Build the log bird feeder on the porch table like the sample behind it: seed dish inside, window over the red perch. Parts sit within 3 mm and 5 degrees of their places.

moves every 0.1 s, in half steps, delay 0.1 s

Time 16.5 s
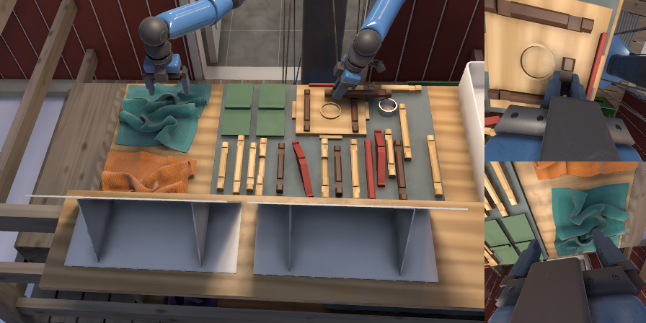C555 R418790516500600500400500507094e465752577 L545828539469595502508500600019e601760607

L500514500
L500508500
L500506500
hold
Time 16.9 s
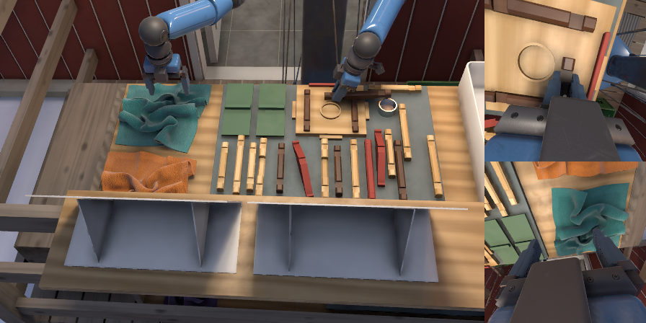C555 R418790516500600500400500507094e465751577 L545830539469595502507500600019e600760607

hold
L500502500
L500498500
L501492502
L501484502
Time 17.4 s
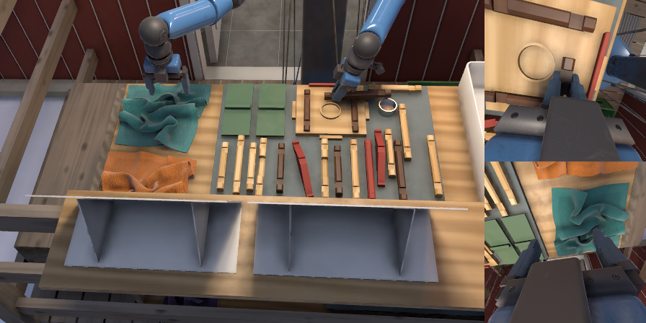C555 R418790516500600500400500507094e465752577 L545830539469595503507500600019e601760607

L500484500
L500490500
L500494500
hold
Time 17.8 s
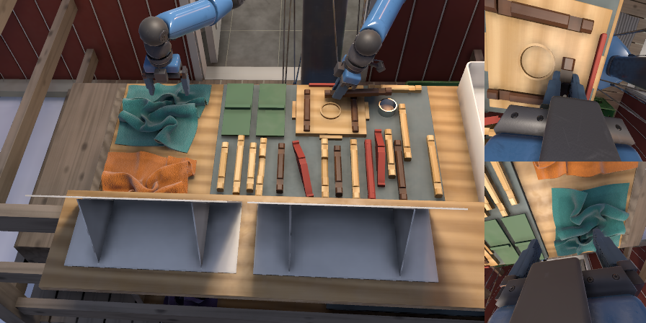C555 R418790516500600500400500507094e465752577 L545827539469595502507500600019e601760607

hold
L500498500500502503500
L500498500499502506500
L500496500499500506500
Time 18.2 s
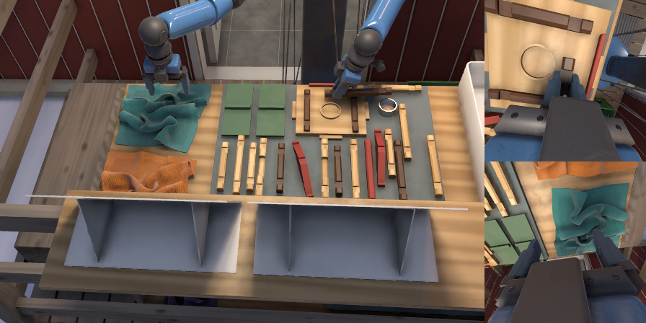C555 R418790516500600500400500507094e465752577 L545827539467594503508500600019e601760608

L498496501499500506500
hold
L500500500501500502500
hold
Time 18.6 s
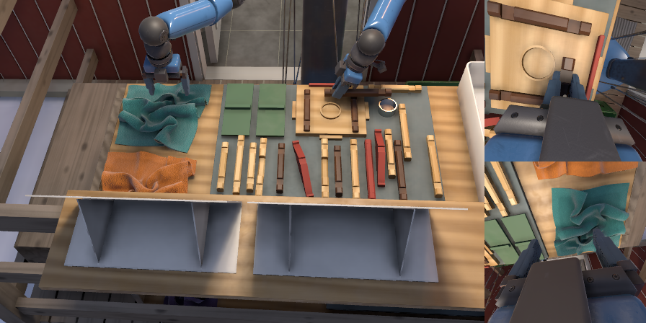C555 R418790516500600500400500507094e465752577 L545827539464593502508501600019e601760609

hold
L501502502
L501506502
L501510502
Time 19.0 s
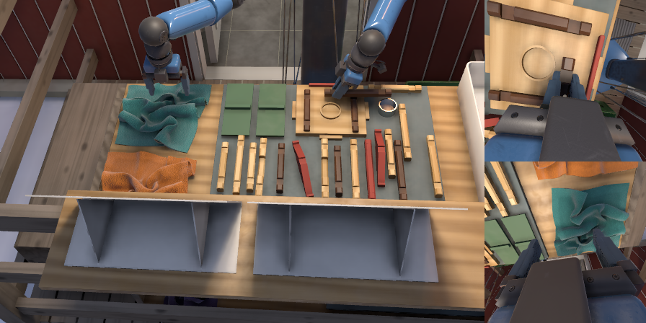C555 R418790516500600500400500507094e465752577 L545827539464593503508500600019e601760609

L500512500
L500514500
L500512500500500503500
L500508500500500503500
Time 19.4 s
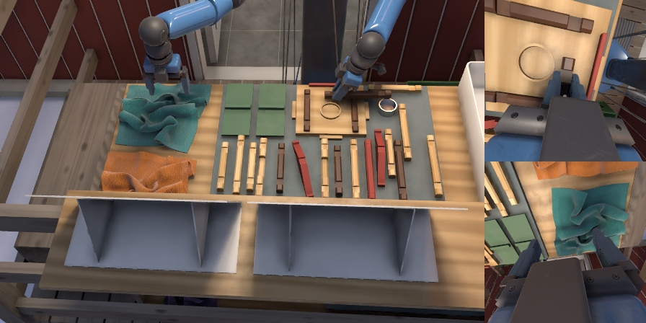C555 R418790516500600500400500507094e465751577 L545830539464593503508500600019e601760608

L500508500
hold
hold
L500498500
L496488501
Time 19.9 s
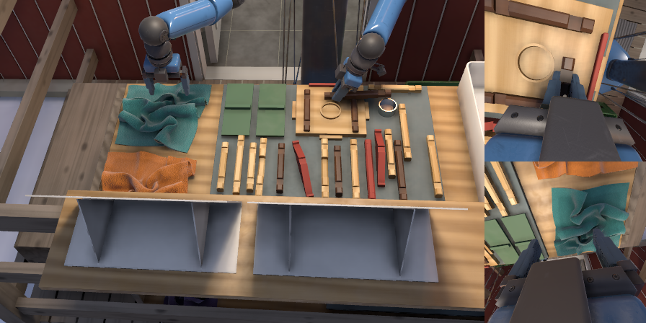C555 R418790516500600500400500507094e465752577 L545830539463593502508500600019e601760608

L484476502500500503500
L468470504501500504500
L452474506502502506500
L439480506502502506500
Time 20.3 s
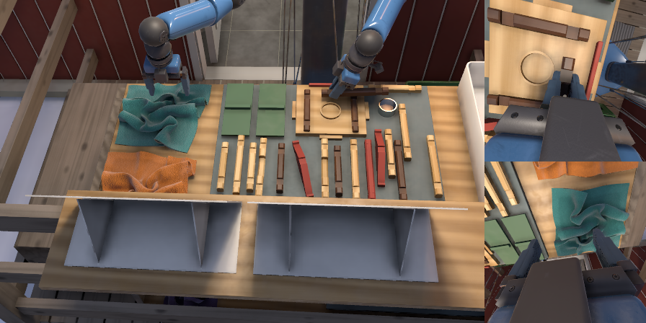C555 R419790516500600500400500507094e465752577 L540825540461592503508500600019e601760607

L441492505500500507500
L452504503
L471508502501500504500
L488508501
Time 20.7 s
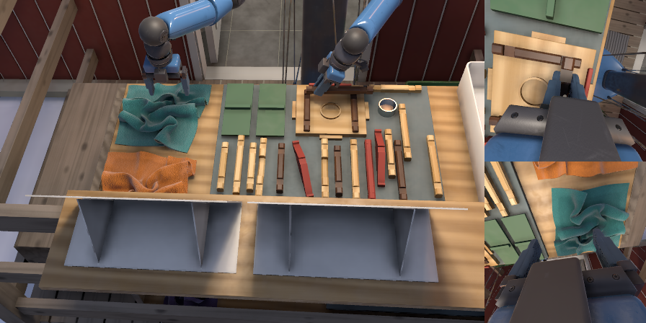C555 R418790516500600500400500507094e465752577 L528825541458591503508500600019e599760603

hold
hold
hold
hold
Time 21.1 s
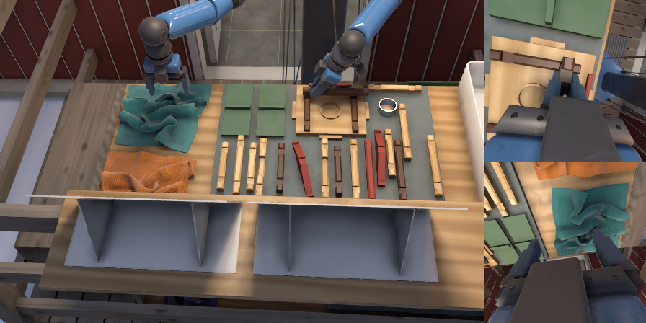C555 R419790516500600500400500507094e465752577 L527825541457590504508500600019e599760603

L500504500
L500506500
L500508500499500498500
L502512499
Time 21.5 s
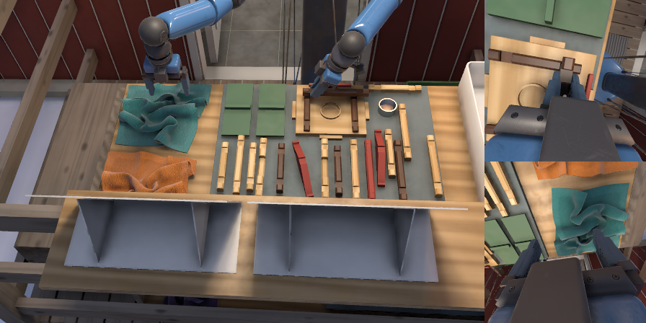C555 R418790516500600500400500507094e465752577 L527827541457590503508500600019e599760603

L500512500
L500510500
L500508500
L500504500500500500510
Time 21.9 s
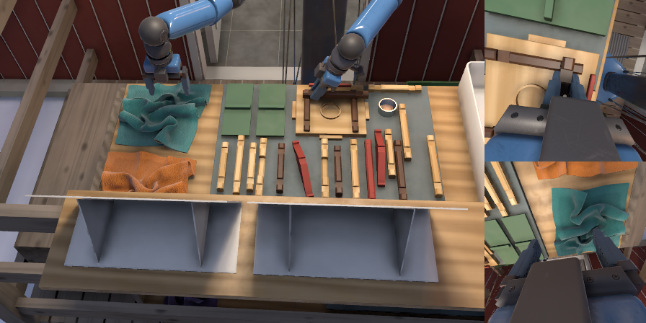C555 R418790516500600500400500507094e465752577 L527829541457590503508500600019e598760602

L500502500
hold
hold
L500498500
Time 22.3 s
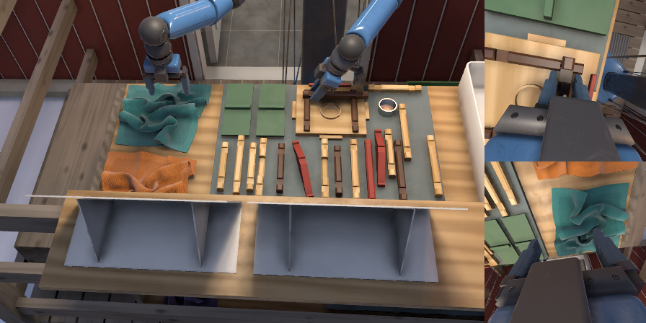C555 R418790516500600500400500507094e465752577 L527830541457590503508500600029e598760602

L500488500
L500478500
L503462500
L510448500500500497500
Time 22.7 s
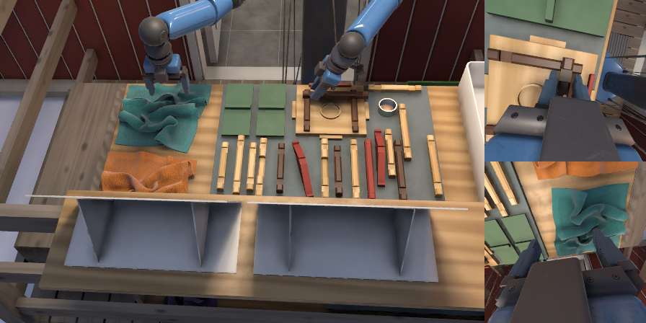C555 R418790516500600500400500507094e465752577 L528825541457590503508500600029e599760603

L532454499500500493500
L555468496500500487500
L574488494500498483500
L582504493498498481500
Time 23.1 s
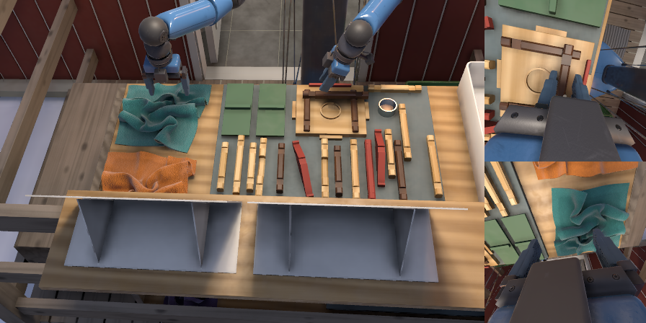C555 R418790516500600500400500507094e465752577 L539817540466594502508500600029e601760606

L569510495500500483500
L545508496499500488500
L522506499500500493500
hold
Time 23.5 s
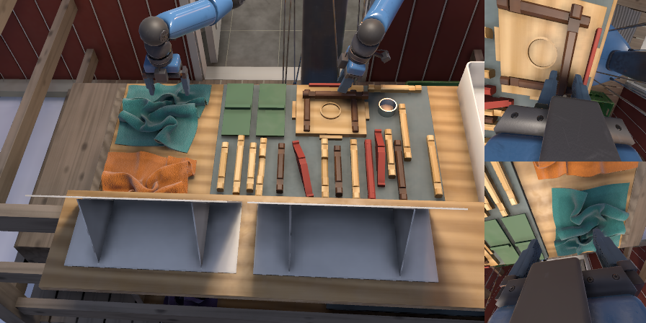C555 R419790516500600500400500507094e465752577 L549819539474597502507500600029e601760609

hold
L500500500
hold
L500506500
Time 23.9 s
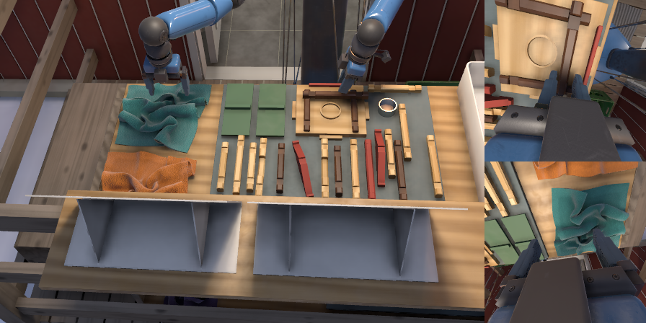C555 R418790516500600500400500507094e465752577 L549819539475597502507500600029e601760609

L500514500
L500524500
L500532500
L502532499
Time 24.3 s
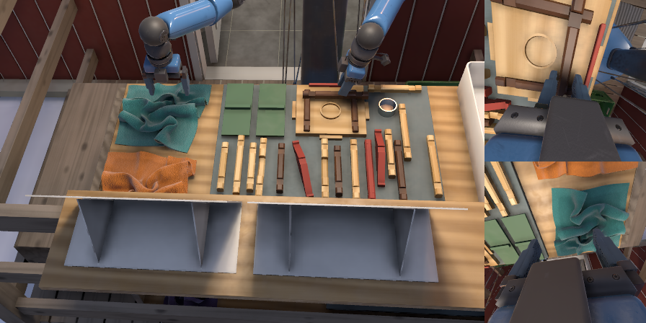C555 R418790516500600500400500507094e465752577 L549824539475597502508500600029e601760608

L502528499
L500522500500502500500
L500514500
hold
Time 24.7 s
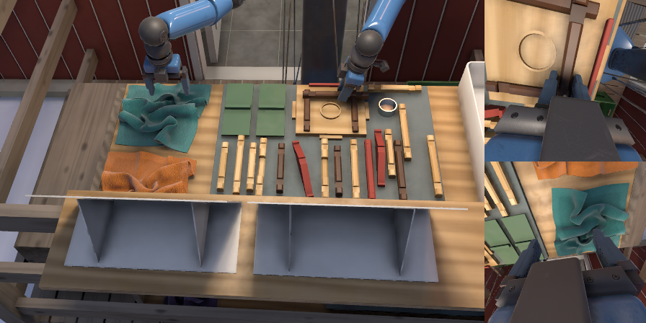C555 R418790516500600500400500507094e465752577 L550830539475597503508500600029e601760607

hold
L501500502500500500471
hold
hold
hold
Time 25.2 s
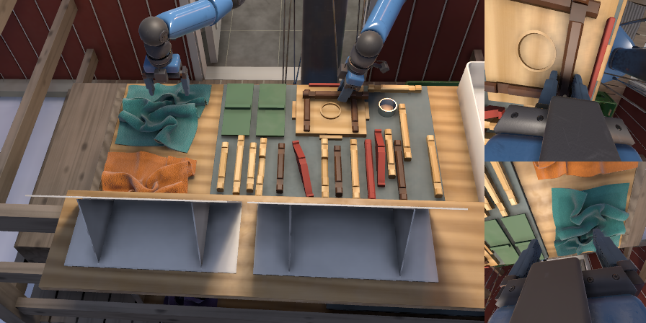C555 R418790516500600500400500507094e465752577 L550830539475597503508500600020e601760608

L497498500
L496496501
L493494500
L488490501
